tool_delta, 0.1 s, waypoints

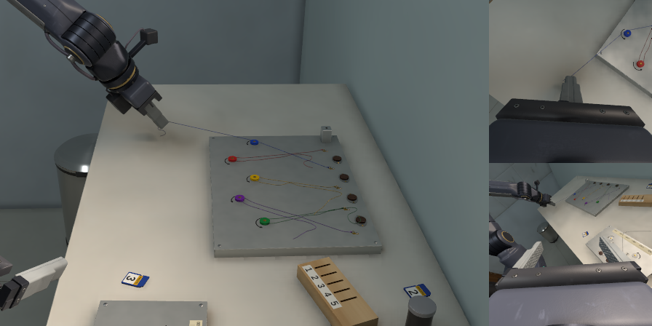R -224 384 503, 27 42 87, 84 34 -43, 110. L -147 550 1087, 46 83 33, 59 0 -81, 0. Camera 1397, 1 51 86, 100 -3 0

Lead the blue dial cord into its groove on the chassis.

R500500500500500500500 L471582465487497520501
